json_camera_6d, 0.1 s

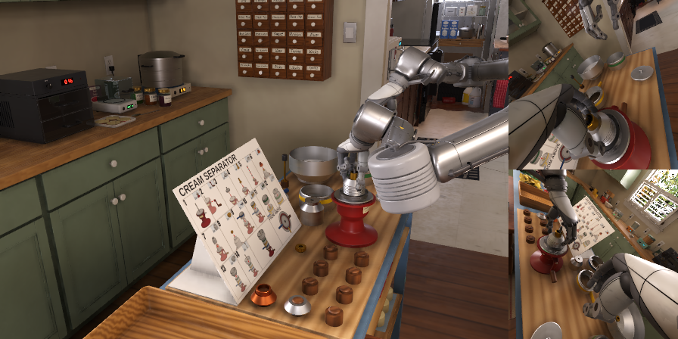R 396 -125 1464, 2 94 35, -97 11 -23, 30, tips 15 28 134, 26 74 135, 7 74 136, -11 43 71. L 276 31 1285, 3 93 37, 25 35 -90, 56, tips 13 -14 134, 26 -87 136, 7 -86 136, -11 -47 60. Base. Camera 679, -2 -93 -35
{"right": {"position": [0.396, -0.125, 1.464], "rotation": [0.257, 0.336, -0.906, -0.966, 0.111, -0.233], "gripper": 0.030, "thumb": [0.015, 0.028, 0.134], "index": [0.026, 0.074, 0.135], "middle": [0.007, 0.074, 0.136], "ring": [-0.011, 0.043, 0.071]}, "left": {"position": [0.276, 0.031, 1.285], "rotation": [0.968, -0.115, 0.223, 0.249, 0.350, -0.903], "gripper": 0.056, "thumb": [0.013, -0.014, 0.134], "index": [0.026, -0.087, 0.136], "middle": [0.007, -0.086, 0.136], "ring": [-0.011, -0.047, 0.060]}, "base": [0.000, 0.000, 0.000]}

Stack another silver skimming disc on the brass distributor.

{"right": {"position": [0.396, -0.125, 1.464], "rotation": [0.257, 0.336, -0.906, -0.966, 0.111, -0.233], "gripper": 0.030, "thumb": [0.015, 0.028, 0.134], "index": [0.026, 0.074, 0.135], "middle": [0.007, 0.074, 0.135], "ring": [-0.011, 0.044, 0.071]}, "left": {"position": [0.276, 0.028, 1.285], "rotation": [0.968, -0.117, 0.222, 0.249, 0.350, -0.903], "gripper": 0.059, "thumb": [0.013, -0.012, 0.134], "index": [0.026, -0.090, 0.136], "middle": [0.007, -0.089, 0.136], "ring": [-0.011, -0.046, 0.061]}, "base": [0.000, 0.000, 0.000]}
